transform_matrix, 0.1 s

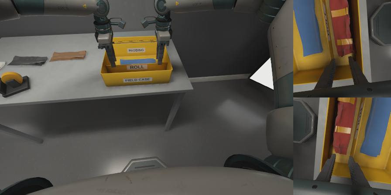R 667 -132 984, 0 0 -100, 100 0 0, 39. L 672 124 983, 0 0 -100, -100 -1 0, 39. Base. Head -6 54. Camera 128 -7 1385, 58 -6 -82, -10 -100 0
right matrix: 0.001 1.000 0.002 0.667 1.000 -0.001 0.004 -0.132 0.004 0.002 -1.000 0.984; gripper: 0.039
left matrix: 0.005 -1.000 0.002 0.672 -1.000 -0.005 -0.002 0.124 0.002 -0.002 -1.000 0.983; gripper: 0.039
base: 0.000 0.000 0.000
head: -0.099 0.949

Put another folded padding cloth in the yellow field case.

right matrix: 0.003 1.000 -0.002 0.686 1.000 -0.003 0.003 -0.123 0.003 -0.002 -1.000 1.018
left matrix: 0.004 -1.000 -0.001 0.688 -1.000 -0.004 0.000 0.115 0.000 0.001 -1.000 1.018
